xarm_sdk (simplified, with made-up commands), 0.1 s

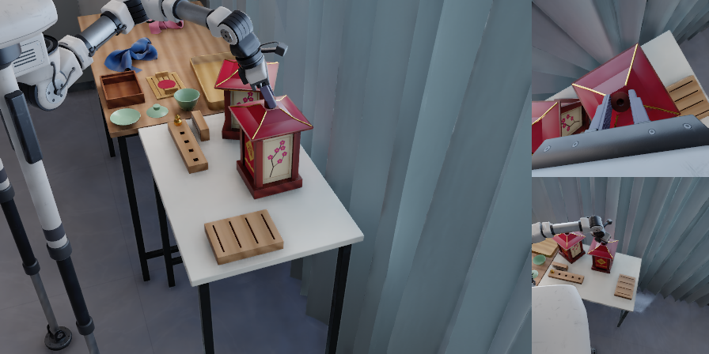R 695 -355 272, 30 -27 -92, -65 -76 1, 29. Camera -260 -1274 1090, 55 54 -63, 71 -71 1
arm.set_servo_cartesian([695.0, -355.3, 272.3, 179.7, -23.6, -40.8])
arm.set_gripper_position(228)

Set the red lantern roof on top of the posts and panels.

arm.set_servo_cartesian([694.9, -355.3, 268.3, 179.6, -23.6, -40.8])
arm.set_gripper_position(0)
